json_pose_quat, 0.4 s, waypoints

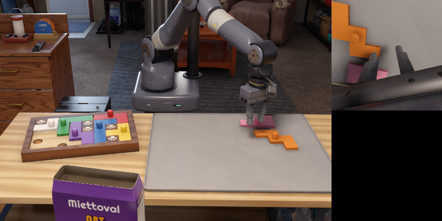R 531 340 944, 0 0 -100, 52 -86 0, 36. Base. Camera 1693 95 1548, -90 -3 -44, -3 100 -1
{"arm": {"position": [0.531, 0.340, 0.944], "rotation": [0.002, 0.963, 0.268, -0.003], "gripper": 0.036}, "base": [0.000, 0.000, 0.000]}

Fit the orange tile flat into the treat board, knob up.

{"arm": {"position": [0.533, 0.408, 0.928], "rotation": [0.001, 0.954, 0.300, -0.004]}, "base": [0.001, 0.000, 0.000]}
